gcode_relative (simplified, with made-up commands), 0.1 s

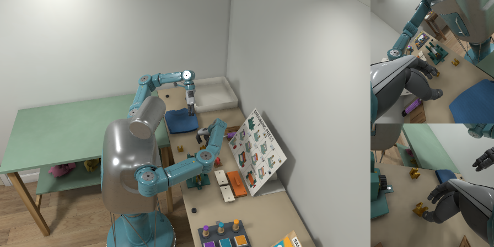R 478 163 60, 0 0 -100, -55 84 0, 33, tips 15 22 124, 24 71 125, 6 71 125. L 436 322 193, 0 0 -100, 4 100 0, 41, tips 15 -19 124, 24 -75 125, 6 -75 125. Base. Camera 107 -1194 1423, 14 75 -65, 98 -22 -3

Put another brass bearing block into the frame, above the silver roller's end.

T1 G91 G1 X-0.7 Y-0.7 Z-2.7 A0.0 B0.0 C-0.2 S33.8
T2 G91 G1 X0.0 Y0.0 Z0.0 A0.0 B0.0 C0.0 S40.5
